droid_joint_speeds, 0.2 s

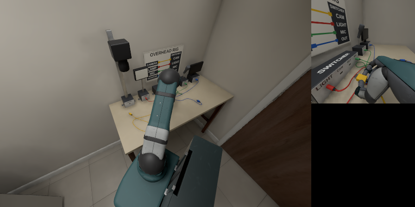R joints 75 46 107 -30 57, 270 -620 934, 62 -33 -71, -45 -89 3, 7, tips 18 32 106, 18 62 108, 7 45 63. Torso joints 677. Base. Head -59 47. Camera -18 104 1629, 36 -59 -73, -86 -52 0

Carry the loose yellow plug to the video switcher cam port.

[-0.06, 0.48, -0.71, 0.17, 0.00, 1.00, 0.000, 0.013, -0.008, 0.004, -0.013, -0.008, 0.000, 0.000, 0.000, 0.000, 0.000, 0.000, 0.00, 0.00, 0.00]
